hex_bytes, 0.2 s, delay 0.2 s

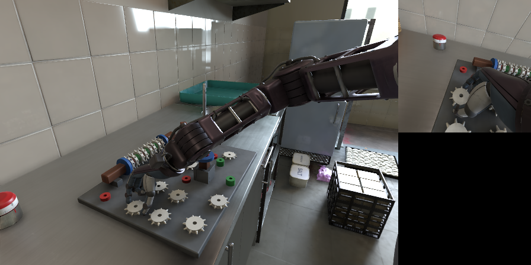R -145 345 392, -30 89 -35, -75 0 66, 29, tips 12 11 105, 13 68 106, 6 37 62, -8 34 56, -18 32 50. Base. Camera 372, 0 40 92, 100 1 0

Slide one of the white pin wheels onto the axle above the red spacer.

800800800800800800DF38008008008007E4801800800800800800800800800800800800800
